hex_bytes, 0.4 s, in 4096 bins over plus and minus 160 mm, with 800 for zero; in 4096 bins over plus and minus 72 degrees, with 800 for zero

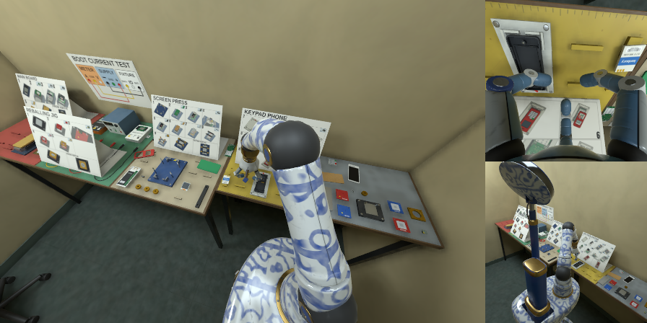R 31 672 476, 0 99 11, -75 -7 66, 47, tips 0 -32 133, 27 15 133, -27 15 132. Base. Camera 725, 0 77 64, 100 0 0

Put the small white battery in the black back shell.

A6DB568368057E47B7B2B8008157FD7E07ED7F98167F07F7800800800
